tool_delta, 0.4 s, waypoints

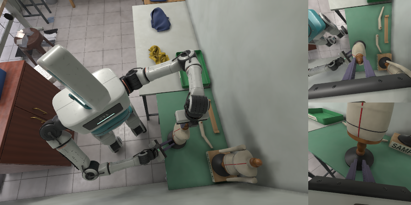R 97 1119 172, 69 58 44, 54 0 -84, 20. L 141 752 203, 0 100 -1, 99 0 15, 26. Base. Camera 1950, -2 92 40, 100 2 0

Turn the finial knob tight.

R495500504500499500500 L499501500500501500512 B500500500
